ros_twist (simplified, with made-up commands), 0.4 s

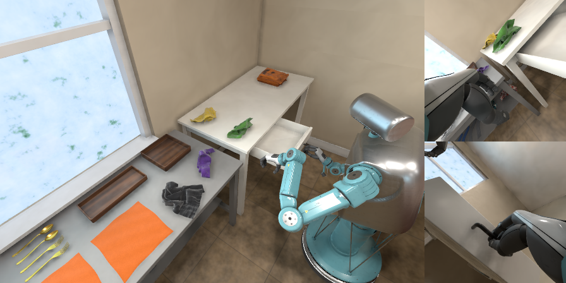R 431 -210 720, 97 -1 -22, 22 0 97, 0, tips 15 45 121, 21 52 124, 4 50 122. L 510 187 851, 10 -2 -99, -98 15 -10, 51, tips 15 -14 124, 21 -79 125, 4 -80 126. Base. Camera 233 1009 1759, 48 -59 -65, -80 -60 -4

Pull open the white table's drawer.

right_twist: {linear: {x: -0.002, y: 0.001, z: 0.000}, angular: {x: 0.00, y: 0.00, z: 0.00}}
right_gripper: {position: 0.000}
right_thumb: {thumb_x: -0.013, thumb_y: -0.071, thumb_z: 0.040}
right_index: {index_x: 0.005, index_y: 0.056, index_z: 0.034}
right_middle: {middle_x: -0.003, middle_y: 0.008, middle_z: 0.008}
left_twist: {linear: {x: 0.000, y: 0.000, z: 0.000}, angular: {x: 0.00, y: 0.00, z: 0.00}}
left_gripper: {position: 0.051}
left_thumb: {thumb_x: 0.000, thumb_y: 0.000, thumb_z: 0.000}
left_index: {index_x: 0.000, index_y: 0.000, index_z: 0.000}
left_middle: {middle_x: 0.000, middle_y: 0.000, middle_z: 0.000}
cmd_vel: {linear: {x: 0.000, y: 0.000}, angular: {z: 0.000}}
